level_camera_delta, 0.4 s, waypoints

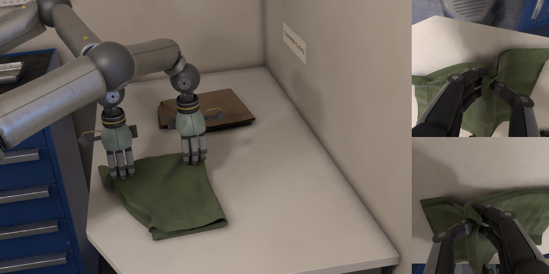R -91 732 1246, 0 100 -1, 25 -1 -97, 3, tips 0 -15 143, 23 -3 143, 0 6 147, -23 -2 145. L -279 734 1196, -1 100 -2, -24 2 97, 6, tips 0 23 143, 23 5 144, 0 -1 147, -23 4 144. Base. Camera 815, -4 47 88, 100 8 0

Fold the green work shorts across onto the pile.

R501462500501500500497t500519491i500495498m500487494r500491495 L501462500500500500494t500482493i500506496m500513494r500507496 B500500500
